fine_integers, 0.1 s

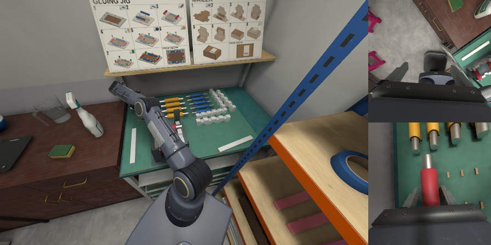R 626 -485 39, -19 -47 -86, -69 69 -23, 57. L 458 146 392, 0 0 -100, 0 -100 0, 110. Base. Head -58 49. Camera 15 -67 638, 35 -56 -75, -85 -53 0
62622,-48494,3907,9659,-25522,5489,5683,45825,14557,39150,-31408,0,30,11000,0,0,0,-10107,8536

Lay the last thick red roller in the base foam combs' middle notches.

62657,-48613,3719,9655,-25522,5504,5734,45810,14548,39158,-31412,0,16,11000,3,5,3,-10085,8518
